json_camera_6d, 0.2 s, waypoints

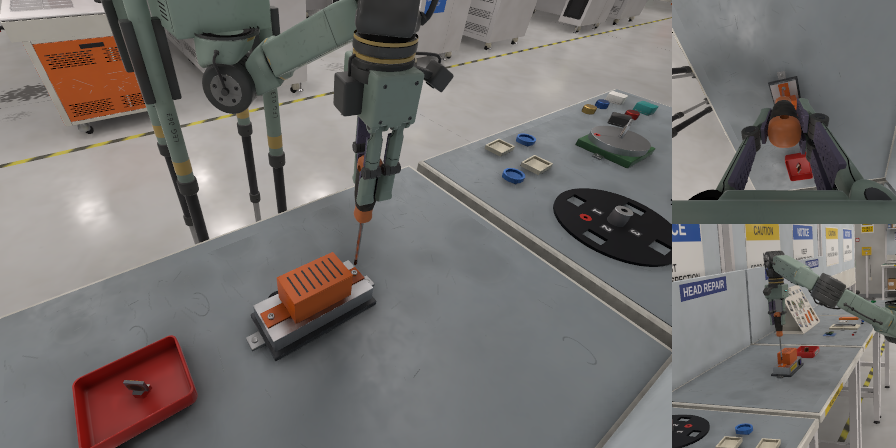R 42 -57 453, -4 74 68, 36 64 -68, 31. Base. Camera 499, 4 -74 -67
{"arm": {"position": [0.042, -0.057, 0.453], "rotation": [0.934, -0.213, 0.288, 0.356, 0.642, -0.679], "gripper": 0.031}, "base": [0.000, 0.000, 0.000]}

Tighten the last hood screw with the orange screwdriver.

{"arm": {"position": [0.041, -0.055, 0.454], "rotation": [0.935, -0.212, 0.286, 0.353, 0.644, -0.678], "gripper": 0.000}, "base": [0.000, 0.000, 0.000]}
